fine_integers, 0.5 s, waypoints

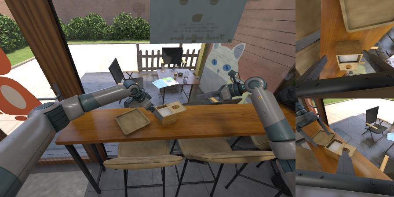R 717 -343 233, 52 62 -58, 70 -70 -11, 0. L 728 -88 123, 22 -53 -82, 90 43 -4, 128. Camera 145 -7 648, 81 -5 -58, -6 -100 0
71676,-34309,23327,-22962,-8775,-11032,0,72758,-8804,12323,13780,22132,-4748,12800

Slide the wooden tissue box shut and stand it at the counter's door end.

83293,-34783,12264,-27386,-4850,-11405,0,75213,-11797,11213,14662,20890,-5050,12800
